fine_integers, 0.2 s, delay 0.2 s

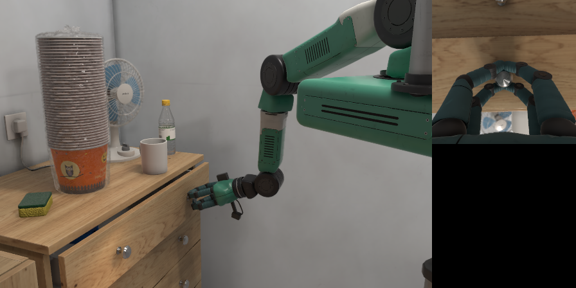R 677 116 40, 74 57 -35, -61 79 0, 0, tips 20 -5 143, 18 6 143, -18 5 143, -18 -5 143. Camera -362 634 496, 84 -49 -24, -50 -87 0
67678,11551,3975,-6257,18455,4428,0,2000,-472,14326,1842,591,14329,-1842,453,14289,-1842,-529,14322

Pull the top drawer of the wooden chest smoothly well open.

66872,10874,4176,-6234,18423,4422,0,1799,2133,12526,1842,-3192,11404,-1842,-3162,11452,-1842,3161,11426
